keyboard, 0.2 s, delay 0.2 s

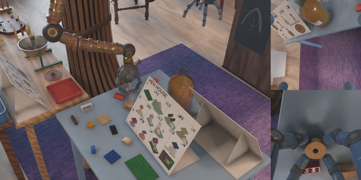R -38 1227 1444, 0 100 -1, 15 -1 -99, 47, tips 0 -33 179, 34 0 179, 0 34 179, -34 0 179. L 410 875 1721, -22 61 -76, -93 11 35, 195, tips 0 110 179, 110 0 179, 0 -110 179, -110 0 179. Base. Camera 1257, 0 65 76, 100 0 0

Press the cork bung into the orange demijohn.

R> x24 index -1 0 0 middle 0 -2 0 ring 1 0 0
